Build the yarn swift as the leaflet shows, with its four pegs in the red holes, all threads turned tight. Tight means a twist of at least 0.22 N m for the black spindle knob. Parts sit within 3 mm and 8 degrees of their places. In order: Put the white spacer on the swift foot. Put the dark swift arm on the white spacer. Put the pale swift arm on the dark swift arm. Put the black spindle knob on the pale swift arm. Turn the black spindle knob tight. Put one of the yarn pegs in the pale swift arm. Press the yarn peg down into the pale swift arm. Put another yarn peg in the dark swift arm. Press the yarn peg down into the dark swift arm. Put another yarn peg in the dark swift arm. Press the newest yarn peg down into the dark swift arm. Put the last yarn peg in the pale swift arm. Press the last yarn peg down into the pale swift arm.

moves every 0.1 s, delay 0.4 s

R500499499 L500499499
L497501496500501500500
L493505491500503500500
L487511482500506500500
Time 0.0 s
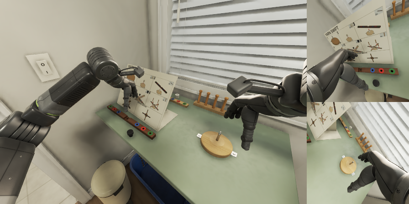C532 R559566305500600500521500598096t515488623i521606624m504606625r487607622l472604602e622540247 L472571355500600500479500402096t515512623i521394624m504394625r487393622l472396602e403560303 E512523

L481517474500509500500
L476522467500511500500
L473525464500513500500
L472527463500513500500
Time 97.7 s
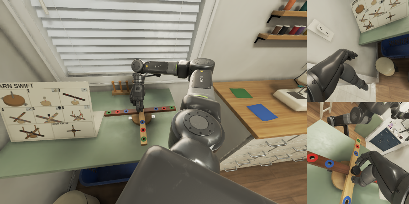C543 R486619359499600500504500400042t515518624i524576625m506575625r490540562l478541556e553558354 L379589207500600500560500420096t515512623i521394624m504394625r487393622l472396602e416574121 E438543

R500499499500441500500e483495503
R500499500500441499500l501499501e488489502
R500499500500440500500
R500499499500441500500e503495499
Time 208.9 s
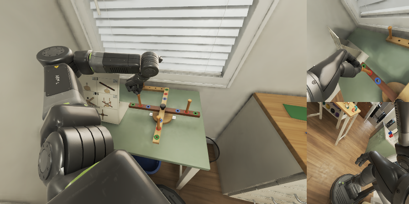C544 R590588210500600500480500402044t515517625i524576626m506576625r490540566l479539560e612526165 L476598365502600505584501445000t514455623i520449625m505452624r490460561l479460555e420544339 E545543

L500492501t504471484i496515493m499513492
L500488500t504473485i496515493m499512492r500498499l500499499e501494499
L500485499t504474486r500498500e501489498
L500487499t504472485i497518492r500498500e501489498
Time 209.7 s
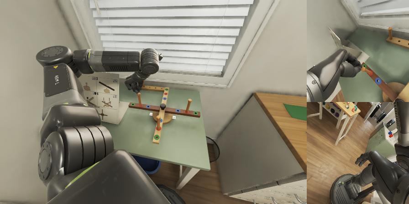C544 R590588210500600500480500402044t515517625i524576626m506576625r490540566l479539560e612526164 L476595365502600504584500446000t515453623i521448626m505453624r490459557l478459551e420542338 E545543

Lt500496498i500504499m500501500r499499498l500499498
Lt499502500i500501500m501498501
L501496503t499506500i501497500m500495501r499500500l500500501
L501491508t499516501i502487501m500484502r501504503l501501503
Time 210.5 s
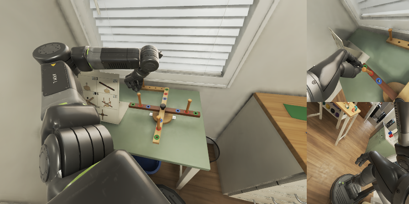C544 R590588210500600500480500402044t515517625i524576626m506576625r490540566l479539560e612526165 L476593365502600504584500445000t515456623i525449626m504451625r490456554l478457549e420540338 E545543

L500508557t500501500r500500502e516501509
L501508557502500500500l500500502e519501510
L501508558t501499500l500500502
L501508557502500499500t501499501i499501499m501500499
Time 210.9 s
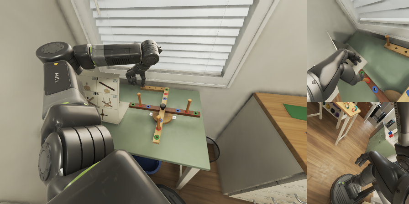C544 R590588210500600500480500402044t515517625i524576626m506576625r490540566l479539560e612526165 L477591376502600504584500445039t514481624i526426627m505427626r491460564l479461556e422541339 E545543

L501507557502500499500e530502512
L501507557502500499500l500500501e533507512
L500512553502500499500e536508512
L500518546
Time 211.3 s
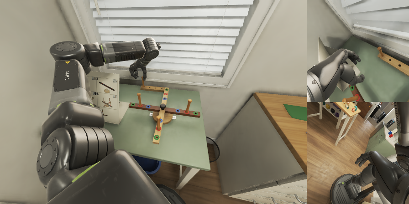C544 R590588210500600500480500402044t515517625i524576626m506576625r490540566l479539560e612526165 L477595401503600505584500446045t514483624i525423626m505423626r491460566l479461558e430541343 E545543

L501520531
L501518515
L501512503
L500507499
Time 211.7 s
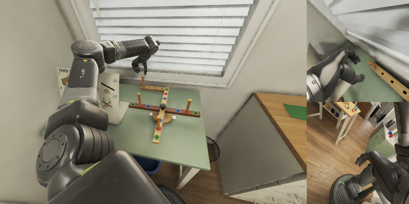C544 R590588210500600500480500402044t515517625i524576626m506576625r490540566l479539560e612526164 L477598420504600506584500446044t515483624i524424625m506423625r491460566l478461559e443542347 E545543

L500502499
L500500499501500500500
hold
hold
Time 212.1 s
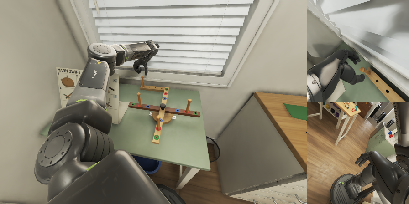C544 R590588210500600500480500402044t515517625i524576626m506576625r490540566l479539560e612526164 L477606431505600507584500446044t515482625i524424625m506423625r491460566l478461560e450546349 E545543

L500498499
hold
hold
L499497498
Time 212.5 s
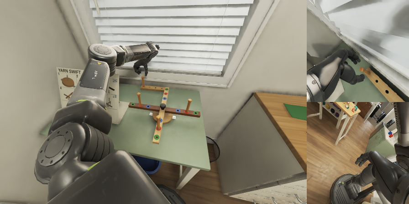C544 R590588210500600500480500402044t515517625i524576626m506576625r490540566l479539560e612526164 L477607431505600508584500446044t515482625i524424625m506423625r491460566l478461560e450546349 E545543

hold
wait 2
L500511498t500496500i500503500m500504500
L499521498t500495500i500505500m500505500
L499522498t500495500
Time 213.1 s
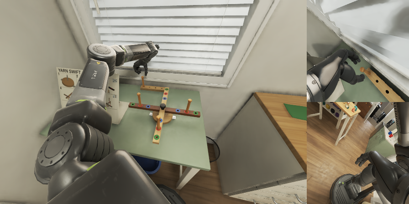C544 R590588210500600499480500402044t515517625i524576626m506576625r490540566l479539560e612526164 L477607431505600508584500446044t515482625i524424625m506423625r491460566l478461560e450546349 E545543

L499513499t500495500i500504500m500505500
L500504499t500496500i500504500m500505500
Lt500496500i500504500m500505500
Lt500495500i500504500m500505500
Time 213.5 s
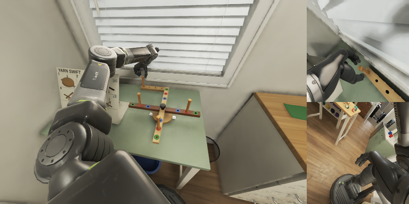C544 R590588210500600500480500402044t515517625i524576626m506576625r490540566l479539560e612526164 L477612431505600508584500446036t515479625i524427625m506427625r491460566l478461560e450548350 E545543

Lt500495500i500504500m500505500
Lt500495500i500504500m500505500
Lt500495500i500504500m500505500
Lt500495500i500504500m500505500
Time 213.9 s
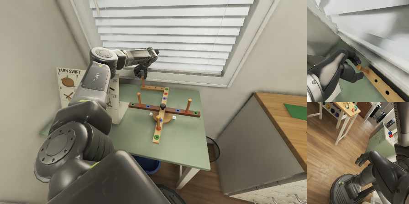C544 R590588210500600499480500402044t515517625i524576626m506576625r490540566l479539560e612526164 L476615431505600508584500446028t515475625i524432625m506432625r491460566l478461560e450549350 E545543

Lt500497500i500504500m500505500
L500497499t500500499m500500499
L500496499t500492497m500503498r500500499l501500499
L500492499t501485495i499503498m500505497r500500497l501500497
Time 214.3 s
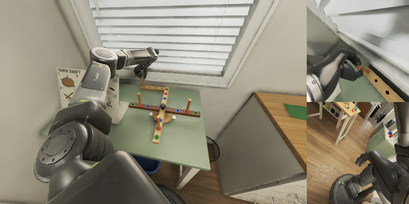C544 R590588210500600500480500402044t515517625i524576626m506576625r490540566l479539560e612526164 L476615431505600508584500446016t515469625i524437625m506438625r491460566l478461560e450549350 E545543

L500488499t501484496i499505498m499506498
L500483499t501488497i499504498r500500497l500500497
L500479499t501490497i499505499r499500497l500500498
L502472497l500500498e499487498
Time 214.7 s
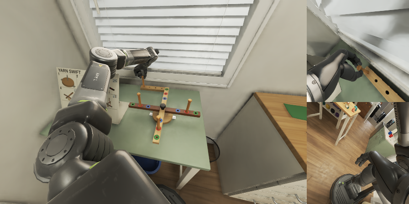C544 R590588210500600500480500402044t515517625i524576626m506576625r490540566l479539560e612526164 L476614431505600508584500446014t515469624i524439626m506440625r491460566l479461559e450549350 E545543

L505467494r500500497l501499498e499484498
L517466483e499483498
L529471471r500499497l500499498e498486497
L539478462e501487497
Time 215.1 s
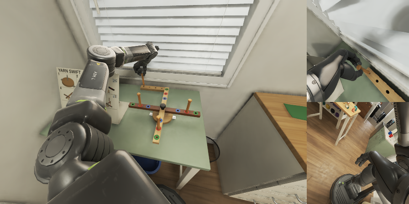C544 R590588210500600499480500402044t515517625i524576626m506576625r490540566l479539560e612526164 L476607431505600508584500446012t515466624i524438625m506440625r490460562l479460556e449547349 E545543

L543484458t501488497i499506498r500499497l500500498e507489499
L544488457t501486496i499507498m500507497l500499498e511489499
L544488457t501485495i499508497m500508497r500499498e516489500
L544488457e519491500
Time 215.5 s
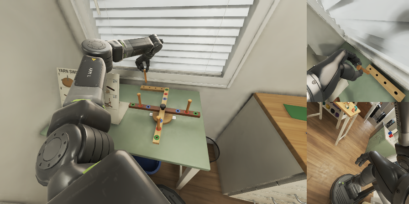C544 R590588210500600499480500402044t515517625i524576626m506576625r490540566l479539560e612526165 L484596423505600508584500446012t516467624i524438625m506440625r490459559l479459553e449542348 E545543

L544490457r499498499e523491500
L541495460e525493500
L536502465e524496500
L522511477t500487496i499506498m500507497
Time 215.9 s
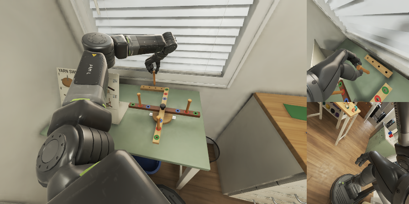C544 R590588210500600500480500402044t515517625i524576626m506576625r490540566l479539560e612526164 L501591407505600508584501446012t515466624i524439625m506440625r490458556l478458551e452537348 E545543

L510514489t500489497i499505499m500506498
L502511498t500490497
L500506500
L499502500i499505498m500506497
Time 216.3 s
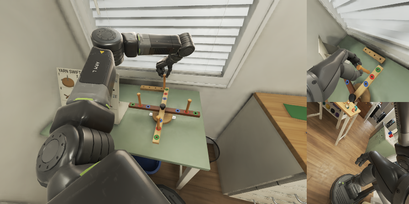C544 R590588210500600500480500402044t515517625i524576626m506576625r490540566l479539560e612526165 L515590394505600508584501446012t515466624i524439625m506440625r490457556l478458551e461534348 E545543

hold
hold
hold
hold
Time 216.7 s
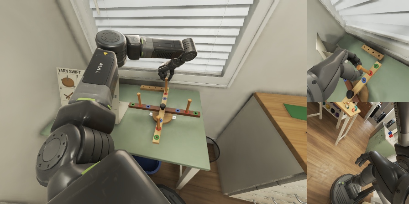C544 R590588210500600500480500402044t515517625i524576626m506576625r490540566l479539560e612526164 L518595391505600508584500446012t515467624i524439625m506440626r490457556l478458551e463536348 E545543

hold
L499499500
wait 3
L499502499
L499505498
L499506498
L499504499
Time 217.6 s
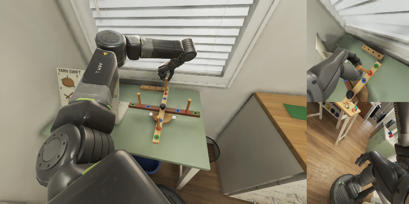C544 R590588210500600500480500402044t515517625i524576626m506576625r490540566l479539560e612526164 L517595391505600508584500446012t515467624i524439625m506440625r490457556l478458551e463536348 E545543

L499502500
L500502500
L500502499
L500502499
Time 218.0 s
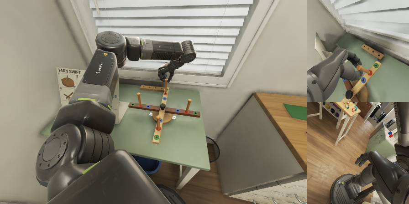C544 R590588210500600500480500402044t515517625i524576626m506576625r490540566l479539560e612526164 L517597391505600508584500446012t515467624i524439625m506440625r490457556l478458551e463537349 E545543

L499502499
L499502499
hold
hold
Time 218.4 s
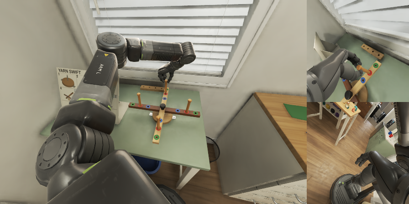C544 R590588210500600500480500402044t515517625i524576626m506576625r490540566l479539560e612526164 L517598391505600508584500446012t515467624i524439625m506440625r490457556l478458551e463537349 E545543

L500501500
L501503500
L501505501t501488497
L501506501t501487496i499506498
L500506501t501485495m500507497
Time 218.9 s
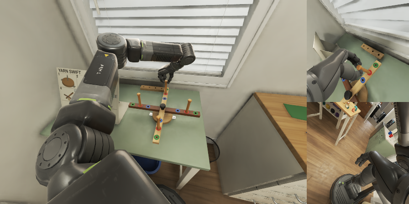C544 R590588210500600500480500402044t515517625i524576626m506576625r490540566l479539560e612526165 L517599391505600508584500446012t515467624i524439625m506440625r490457556l478458551e463538349 E545543

Lt501484495i498507498
hold
L499504500t501485495
hold
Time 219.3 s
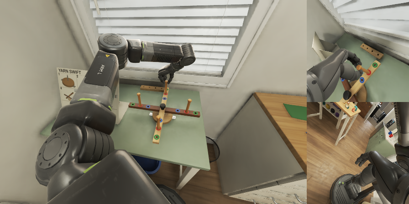C544 R590588210500600500480500402044t515517625i524576626m506576625r490540566l479539560e612526165 L518600392505600508584500446012t515467624i524439625m506440625r490457556l478458551e463538349 E545543

hold
L499502500t501492498i500504499m500504499
L499500500t500500501i500501500m500501500
L499495500t500501500i500499500m500499500
L499490500t500501500i499498500m500498500
L499485500t500501499i500497500m500497500
L499484499t500502499i500497500m500497500
L498489499t500505500i500496500m500495500r500502504l500501503
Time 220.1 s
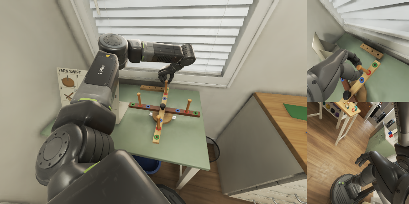C544 R590588210500600500480500402044t515517625i524576626m506576625r490540566l479539560e612526165 L518600392505600508584500446013t516468625i524439625m507440625r490457556l478458551e464539349 E545543

Lt500504500i500498500r500501504
Lr500502507l501502506
L500499500l500501503
Li501499500r500500503l500500503
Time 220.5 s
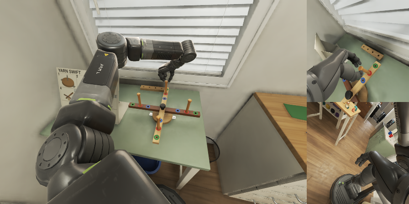C544 R590588210500600500480500402044t515517625i524576626m506576625r490540566l479539560e612526164 L518596391505600508584500446018t515470624i523435625m507437625r490457556l478458551e463537349 E545543

Lt500495500i501504500m500505500r500500504l501501503
Ll501501503
Li500504500m500505500
Lt500496500i500505500m500505500
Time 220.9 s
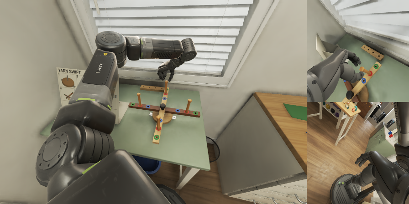C544 R590588210500600500480500402044t515517625i524576626m506576625r490540566l479539560e612526164 L517595391505600508584500446025t515473624i523433625m507433625r490459563l478460556e463537349 E545543

Lt500496500m500505500
Lt500496500i500505500m500505500
Lt499496500i500505500m500505500
Lt499496500i500505500m500505500
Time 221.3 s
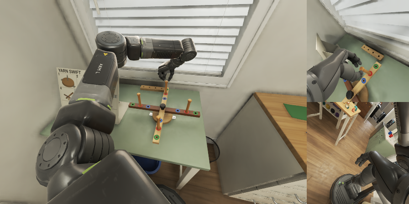C544 R590588210500600500480500402044t515517625i524576626m506576625r490540566l479539560e612526164 L517595392505600508584500446016t515469624i524437625m507438625r490459566l479461559e463537349 E545543

Lt500496500i500505500m500505500
Lt500496500i499505500m500504500
L500500499t500495500
L500502500t500497499i499502499m500502499e500497499
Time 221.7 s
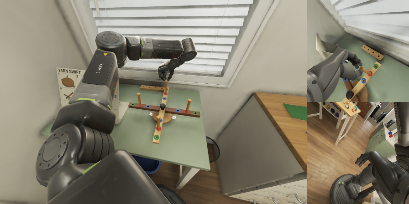C544 R590588210500600500480500402044t515517625i524576626m506576625r490540566l479539560e612526164 L517595391505600508584500446006t515464624i524443625m507444625r490459566l479461560e463537349 E545543

L500506500t502485494i498508497m499508496r500500498l500500498
L500508500t502480492i498510496m499510495r500500497l501500497
L500511499t501490496i499505498m499504498r500500497
L499514500m499503499r500500497l501499497
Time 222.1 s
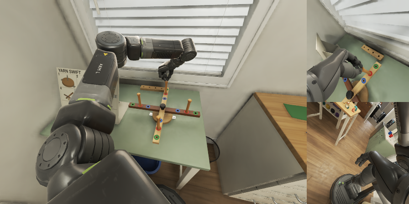C544 R590588210500600500480500402044t515517625i524576626m506576625r490540566l479539560e612526164 L517595391505600508584500446000t515460625i524448626m507449626r490459566l479461560e463537349 E545543

L499514500t503476489i497510495m498509495r500500497
L499511501t505464480i495517492m498515491r500500497l500500498
L499505500m500515491r500500497l500500498
L499500500t505470482m501512492l500500498
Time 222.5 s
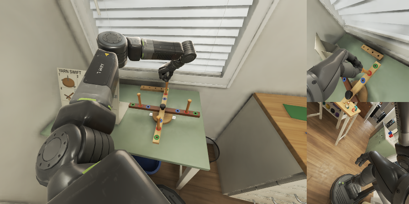C544 R590588210500600500480500402044t515517625i524576626m506576625r490540566l479539560e612526165 L518597392505600508584500446000t515458624i524451625m507452624r490459564l479461557e464537349 E545543

L499496500t505471482m499512492r500499497l500499498
L499492500t504474485i495515492m499510493l500499498
L499487500t504475486i495515493m499510494
L499484499t503477487i495514493m499509494r500499499l500499499
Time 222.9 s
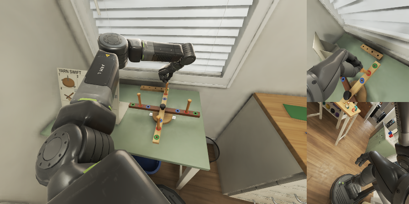C544 R590588210500600500480500402044t515517625i524576626m506576625r490540566l479539560e612526165 L518599392505600509584500446000t515452622i524451625m505455622r490460560l479460554e464538349 E545543

L499486499t502478488m499508495l500499500
Lt501484492i495509496m499505497r500499498l500499499
Lt500488494i496505498m499504498r500499498l500499498
Lt500494497i497503499m500501500r500499498
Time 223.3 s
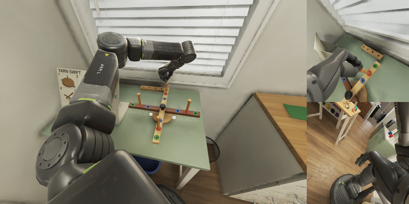C544 R590588210500600499480500402044t515517625i524576626m506576625r490540566l479539560e612526164 L518597392505600508584500446000t516452622i524450625m506455622r490459558l478459552e463537349 E545543

Lt499501500i499501500m501497502r499499498l500499498
L499497498t499504501i499500500m500496502l500499499
L499489495t498511501i501494501m500490503r500501502l500501501
L498478490t498524502i502482502m500478503r500502506l501501504
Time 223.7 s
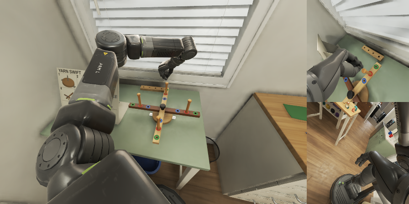C544 R590588210500600500480500402044t515517625i524576626m506576625r490540566l479539560e612526165 L518593392505600508584500446000t515451622i525451625m505455623r490458556l478458551e463536349 E545543

L497468481t499531502i501475502m499468503r500502508l502504510e494483495
L496463472t500525500i499477499m500477500e491473491
L496466471m501487499e492475491
L496473477t500505500i498494498r500500502l500500502e495482493
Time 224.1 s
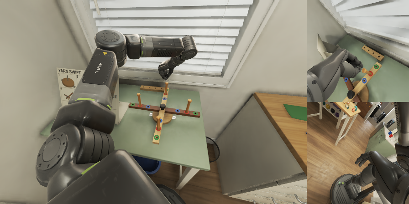C544 R590588210500600500480500402044t515517625i524576626m506576625r490540566l479539560e612526165 L518592391505600508584500446000t516454622i525448626m505452624r490457555l477457549e463535348 E545543

L498486487r500500502e497493497
L499494495r500500502
Lt501499501i499501500m501501500r500500502
hold
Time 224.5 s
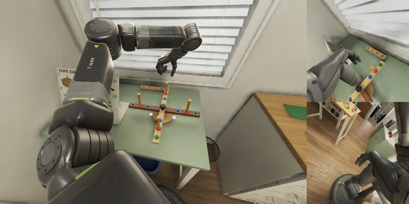C544 R590588210500600500480500402044t515517625i524576626m506576625r490540566l479539560e612526165 L516579383505600508584500446048t514485623i525422626m505422626r490459563l479461559e460527346 E545543

hold
hold
hold
hold
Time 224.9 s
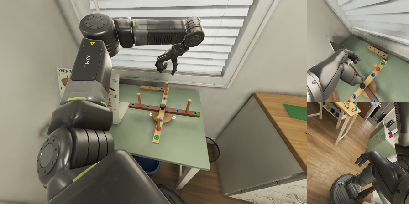C544 R590588210500600500480500402044t515517625i524576626m506576625r490540566l479539560e612526165 L516575379505600508584500446052t514487624i524420625m506420626r490459565l479461559e459525345 E545543

hold
hold
hold
hold
